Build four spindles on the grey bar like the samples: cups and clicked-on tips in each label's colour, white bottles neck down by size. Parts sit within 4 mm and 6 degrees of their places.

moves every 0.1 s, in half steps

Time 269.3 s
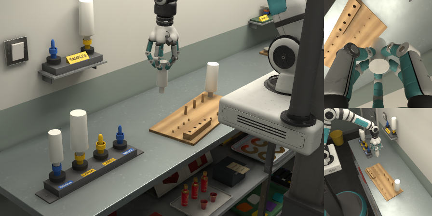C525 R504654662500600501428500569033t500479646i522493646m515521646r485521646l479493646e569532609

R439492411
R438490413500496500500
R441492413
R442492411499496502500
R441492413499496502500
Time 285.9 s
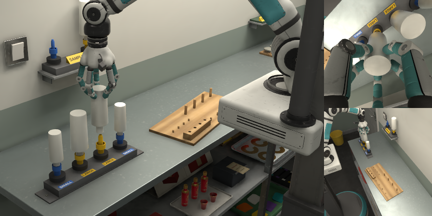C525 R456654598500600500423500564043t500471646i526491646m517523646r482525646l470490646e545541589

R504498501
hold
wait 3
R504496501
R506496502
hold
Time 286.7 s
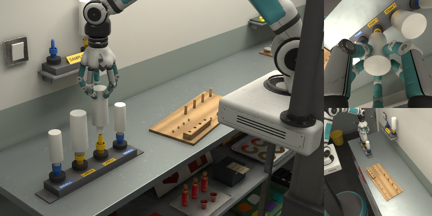C525 R456654598500600500423500564043t500471646i526491646m518523646r482525646l470490646e545541589

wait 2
R504498501
R504504501
R503508500
R503508500
R503508500
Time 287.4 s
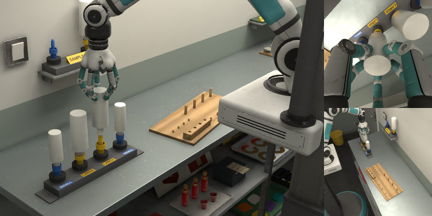C525 R456656598500600500423500564043t500471646i526491646m518523646r482525646l470490646e544542589

R504508501
R504508501
R503508500
R503508500
R503506500
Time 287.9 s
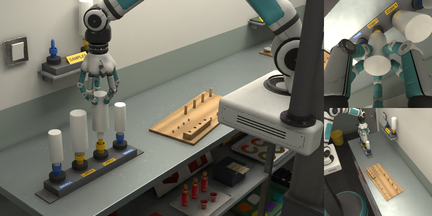C525 R456659598500600500423500564043t500471646i526491646m518523646r482525646l470490646e543543589

R503506500
R503508500
R504508498
R506508499
R504508501
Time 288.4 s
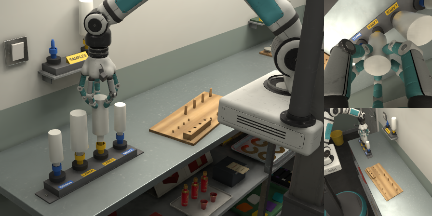C525 R456662598500600500423500564043t500471646i526491646m518523646r482525646l470490646e542543589

R503508500
R503508500
R503508500
R503508500t500516492i482506491m485482488l524505488
R503508500
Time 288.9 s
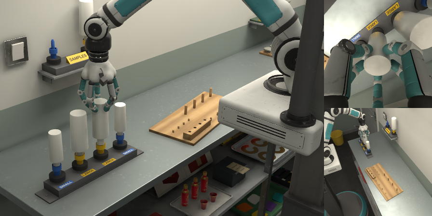C525 R456665598500600500423500564043t500471646i526491646m518523646r482525646l470490646e540545590

R504508501t500511495i487504495m489487493r510488494l517504493
R504506501t500503499i496501499m497496499r503496499l505501499
R504504501t500499500i500499500m501500500r500501500l499500500
Ri500500499
Rt500500499i501500499m500501499r500501499l500500499
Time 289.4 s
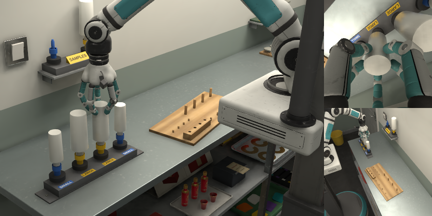C525 R456667598500600500423500564047t500469646i528490647m519524647r481526647l468490647e540545590

Rt500499500l500500499
Rt500497500i503499500m501503500r498502500l497499500
Rt500493500i508498500m504506500r496505500l494498500
Rm504506500r496505500l494498500
Rt500496500m502504500r498503500l497499500
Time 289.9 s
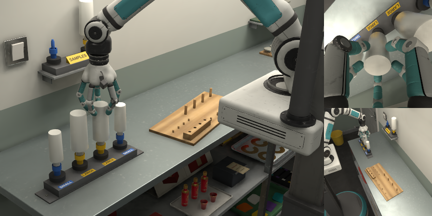C525 R456667598500600500423500564059t500463646i535489646m522530646r477531646l463488646e540545590

Rl500500501
R503492500l501500500
R503472500
R504452498
R516448489
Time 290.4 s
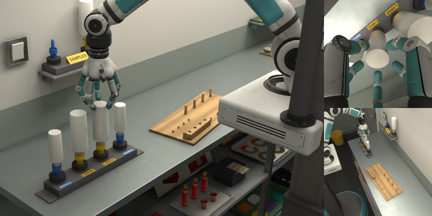C525 R457660597500600500423500564061t500462646i536488646m522531646r477531646l464488646e542543589

R531452479
R553456460
R569458445
R576462440
R572468444
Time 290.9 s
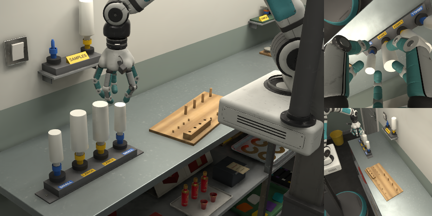C525 R473649584499600500423500564061t500462646i536488646m522531646r477531646l464488646e557533584

R557482458
R539496472
R519504484
R506504495
hold
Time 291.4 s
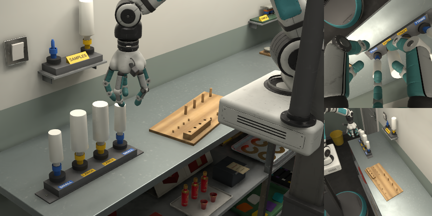C525 R479649578500600500423500564061t500462646i536488646m522531646r477531646l464488646e564530582

hold
hold
hold
hold
hold
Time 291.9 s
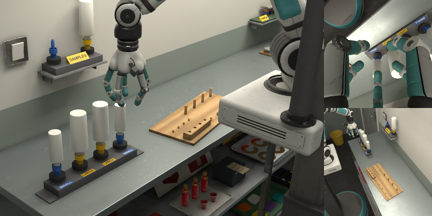C525 R479649578500600500423500564061t500462646i536488646m522531646r477531646l464488646e564530582

hold
hold
hold
hold
hold
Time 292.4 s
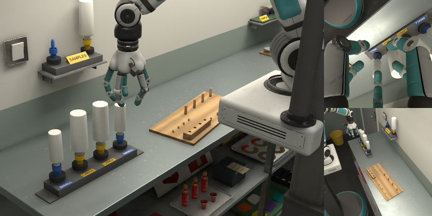C525 R479649578500600500423500564061t500462646i536488646m522531646r477531646l464488646e564530582

done
